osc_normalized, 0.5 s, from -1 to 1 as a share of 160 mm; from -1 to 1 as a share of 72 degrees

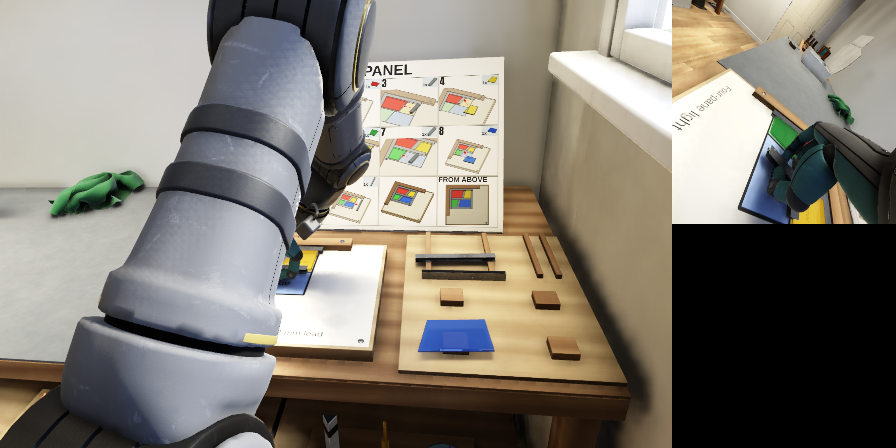R 525 78 886, -1 0 -100, 27 96 0, 2, tips 15 28 90, 15 48 92, 5 37 54. Base. Camera -72 -123 1269, 88 16 -44, 14 -99 -7

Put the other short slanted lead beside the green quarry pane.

[0.000, 0.004, -0.036, 0.000, 0.000, 0.000, 1.00, 0.000, 0.000, 0.000, 0.000, 0.000, 0.000, 0.000, 0.000, 0.000, 0.000, 0.000, 0.000]
